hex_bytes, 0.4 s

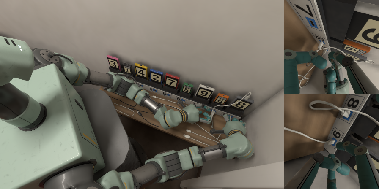R 408 844 290, 30 69 66, 37 -72 59, 31, tips 0 28 103, 18 10 146, -18 10 147. L 295 821 344, 89 34 32, -1 -67 74, 10, tips 0 0 146, 16 -10 108, -17 -10 108. Base. Camera 1705, -4 88 48, 100 5 0

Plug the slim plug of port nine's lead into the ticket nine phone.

800800800800800800C7D80080080080080080080080080096D7096A8A518D0C03EE0800800800800800800800800800800800800
